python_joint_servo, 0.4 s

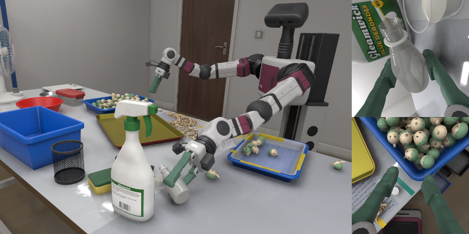R joints 69 25 50 -154 95 -156, 661 -187 107, 41 9 -91, -28 -94 -22, 40. L joints 51 41 24 -4 -29 135, 632 641 45, 65 60 -47, -29 -38 -88, 40. Torso joints 563. Camera 704 1179 402, -12 -94 -31, -99 11 5
right.servo_j([1.204, 0.433, 0.873, -2.680, 1.656, -2.720])
right.gripper.move(0.040)
left.servo_j([0.895, 0.714, 0.424, -0.073, -0.512, 2.357])
left.gripper.move(0.040)
torso.move(0.563)

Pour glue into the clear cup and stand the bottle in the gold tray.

right.servo_j([1.203, 0.434, 0.875, -2.679, 1.656, -2.719])
left.servo_j([0.872, 0.740, 0.522, 0.075, -0.581, 2.319])
left.gripper.move(0.031)
